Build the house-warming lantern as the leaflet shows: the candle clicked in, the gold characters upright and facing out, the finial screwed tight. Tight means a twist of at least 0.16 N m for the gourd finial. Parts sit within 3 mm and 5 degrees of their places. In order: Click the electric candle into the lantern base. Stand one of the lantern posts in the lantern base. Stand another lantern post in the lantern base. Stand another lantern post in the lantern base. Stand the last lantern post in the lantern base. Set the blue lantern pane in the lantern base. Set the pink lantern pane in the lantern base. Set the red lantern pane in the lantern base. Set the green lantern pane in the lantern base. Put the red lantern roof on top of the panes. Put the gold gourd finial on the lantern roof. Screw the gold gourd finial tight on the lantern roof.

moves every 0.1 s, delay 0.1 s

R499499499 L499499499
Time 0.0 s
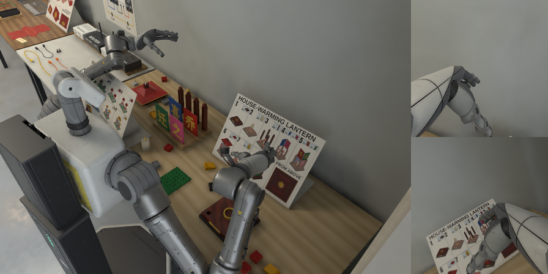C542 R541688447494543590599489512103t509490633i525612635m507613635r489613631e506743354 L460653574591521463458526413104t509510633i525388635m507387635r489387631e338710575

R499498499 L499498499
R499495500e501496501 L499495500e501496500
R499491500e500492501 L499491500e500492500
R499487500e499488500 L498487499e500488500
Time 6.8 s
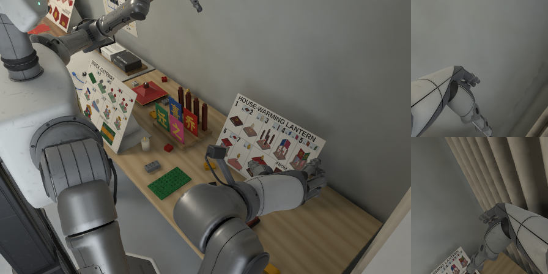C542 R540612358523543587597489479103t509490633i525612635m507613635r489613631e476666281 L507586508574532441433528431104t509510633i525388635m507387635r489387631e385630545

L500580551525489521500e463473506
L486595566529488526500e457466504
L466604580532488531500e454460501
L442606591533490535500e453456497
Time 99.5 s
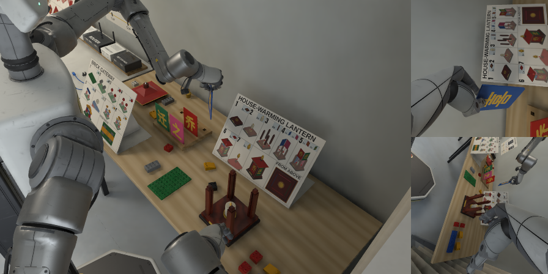C542 R514672337552585496483515597103t509490633i525612635m507613635r489613631e436641258 L510675516502582558400502500000t518456632i518443633m507451568r489453560e426588537

L518496448499517499500t503470484e523502488
L514497447498517499500t503470484e522503487
L511498446498518499500t503470484e519503489
L508497445498518499500t503470484e520503487
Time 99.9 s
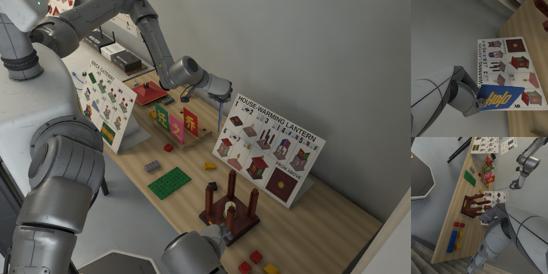C542 R514672337552585496483515597103t509490633i525612635m507613635r489613631e436641258 L518674494517582555403503525000t518456632i518443633m507451568r489453560e436589531

L504497445498518500500t503470484e519503487
L501498445498518500500t503470484e519503486
L498498444498518499500t503470484e519504485
L495499445498517499500t503470484
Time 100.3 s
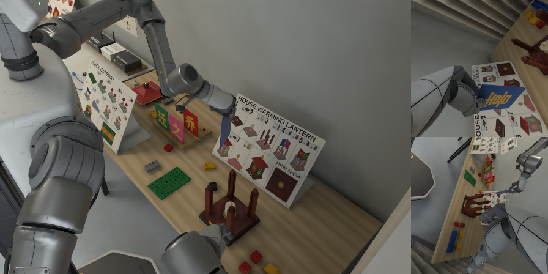C542 R514672337552585496483515597103t509490633i525612635m507613635r489613631e436641258 L521673473528583548411504546000t518456632i518443633m507451568r489453560e442589527

L493500446499517500500t503470484
L492500450499516500500t503470484
L492500454498515500500t503470484e516503485
L492500462498513500500t503470484
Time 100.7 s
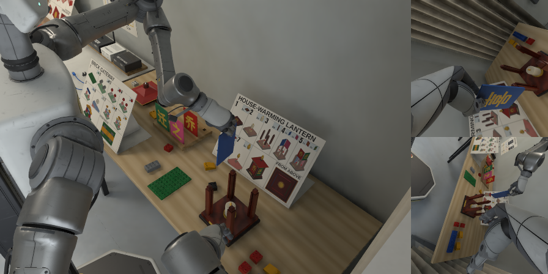C542 R514672337552585496483515597103t509490633i525612635m507613635r489613631e436641258 L519673447540583537427505568000t518456632i518443633m507451568r489453560e452592518

L493501469499510500500t503470484
L494501477499508500500t503470484
L495501484499506500500t503470484
L497501492t503470484
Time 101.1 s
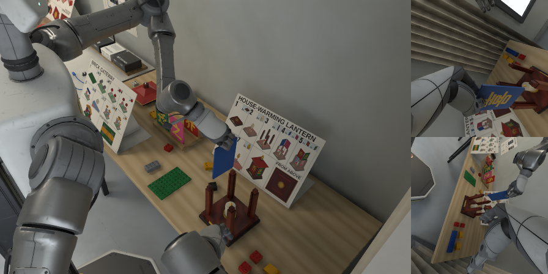C542 R514672337552585496483515597103t509490633i525612635m507613635r489613631e436641258 L517674435545584530437506578000t518456632i518443633m507451568r489453560e456593515

L498500498t503470484
Lt503470484
Lt502470484
Lt502470484
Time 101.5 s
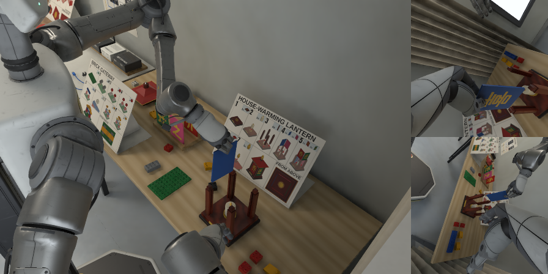C542 R514672337552585496483515597103t509490633i525612635m507613635r489613631e436641258 L517674433545584529438506579000t518456632i518443633m507451568r489453560e456594514

Lt502470484
Lt502470484
Lt502470484
L498499501t502470484
Lt502470484
L498499501t502470484
Lt502470484
Lt502470484
Lt502470484
L499499501500499501500t502470484
L499500501500498501500t502470484
L499501501500498501500t502470484
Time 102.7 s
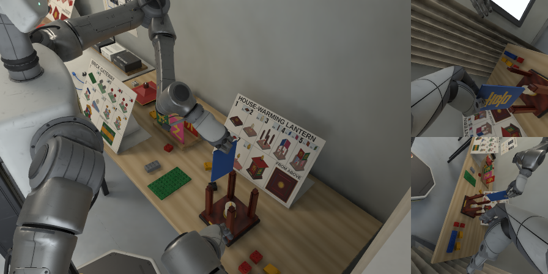C542 R514672337552585496483515597103t509490633i525612635m507613635r489613631e436641258 L517674434544585530438505578000t518456632i518443633m507451568r489453560e456593514

L499502501t502470484
L499504500t502470484
L498506500t502470484
L498506500t502470484
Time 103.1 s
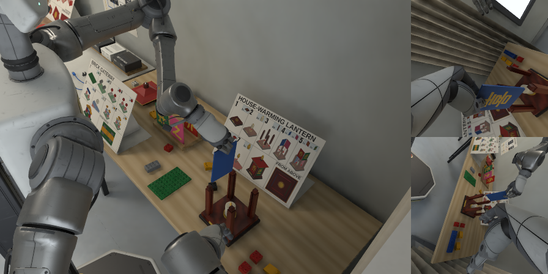C542 R514672337552585496483515597103t509490633i525612635m507613635r489613631e436641258 L517676434543585530436505577000t518456632i518443633m507451568r489453560e457595514

L499507501t502470484
L500507501t502470484
L500507501t502470484
L499507501t502470484
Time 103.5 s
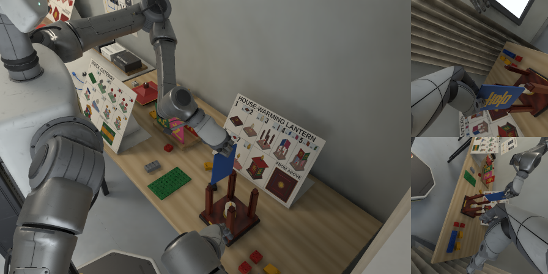C542 R514672337552585496483515597103t509490633i525612635m507613635r489613631e436641258 L518679434543585530436505577000t518456632i518443633m507451568r489453560e457598514

L499507502t502470484e502502497
L499506501t502470484e502503497
L499504500501500500500t502470484
L497504498502500499500t502470484
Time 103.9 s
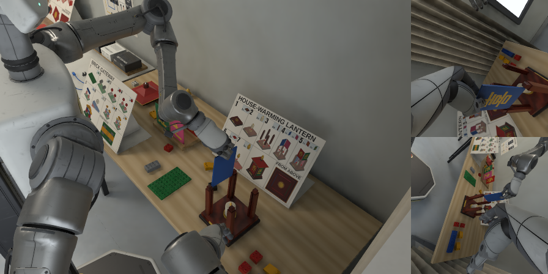C542 R514672337552585496483515597103t509490633i525612635m507613635r489613631e436641258 L518683434543585530436505577000t518456632i518443633m507451568r489453560e457600514

L495504496502500497500t502470484
L492503495502500496500t502470484
L491502497503500497500t502470484
L493501498502500497500t502470484i506531481
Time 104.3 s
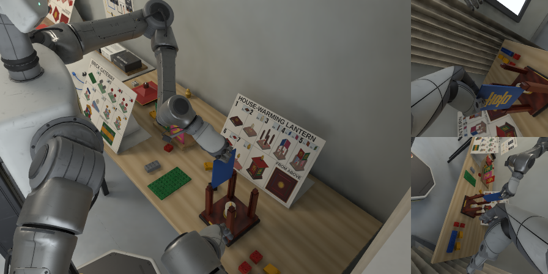C542 R514672337552585496483515597103t509490633i525612635m507613635r489613631e436641258 L516684433546582533437505577000t518456632i518443633m507451568r489453560e459603512

L496501498501500498500t502470484
L498500498501500499500t502470484
Lt502470484
L499499500t502470484
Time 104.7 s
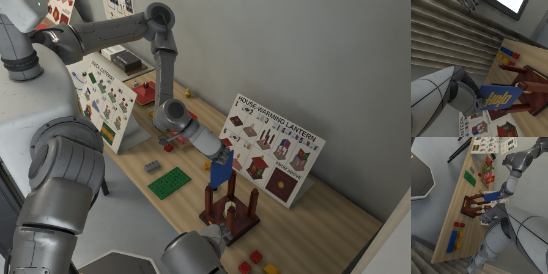C542 R514672337552585496483515597103t509490633i525612635m507613635r489613631e436641258 L515685432548580535437504577000t518456632i519443633m507451568r489453560e459604511

Lt502470484
Lt502470484
L498502501t502470484
L499508501t502470484
L499517500t502470484
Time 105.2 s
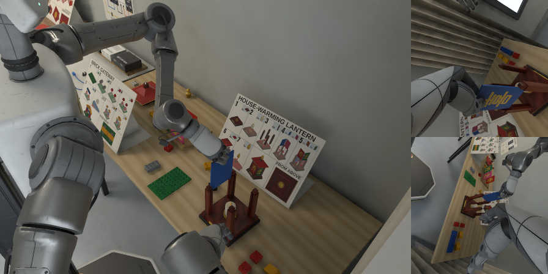C542 R514672337552585496483515597103t509490633i525612635m507613635r489613631e436641258 L515685432548580535437504577000t518456632i519443633m507451568r489453560e459605511

L498525500500499499500t502470484e501522497
L498531501t502470484
L498535500t502470484
L498537500t502470484
